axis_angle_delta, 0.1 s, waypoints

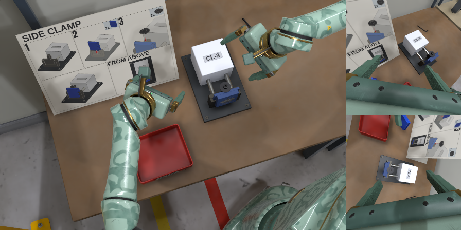R 508 -96 288, 40 23 -88, 91 4 42, 110. L 606 90 228, 26 -67 -70, -93 -37 0, 110. Base. Camera 271 345 1273, 23 -20 -95, -67 -74 0

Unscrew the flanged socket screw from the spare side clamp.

right position: 0.0 0.1 -0.7; gripper: 7.0
left position: 0.0 0.0 -0.1; rotation: -0.39 0.54 -0.75 0.9
base: 0.0 0.0 0.0
